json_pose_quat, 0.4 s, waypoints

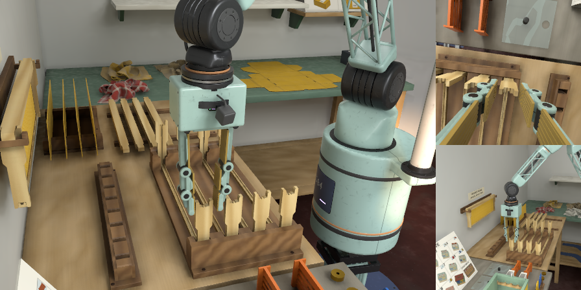R 598 384 164, 0 0 -100, 99 10 0, 44. Base. Camera 743 1097 621, -21 -88 -42, -98 21 4
{"arm": {"position": [0.598, 0.384, 0.164], "rotation": [0.000, 0.670, 0.742, 0.000], "gripper": 0.044}, "base": [0.000, 0.000, 0.000]}

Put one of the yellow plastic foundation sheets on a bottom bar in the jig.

{"arm": {"position": [0.601, 0.375, 0.207]}}
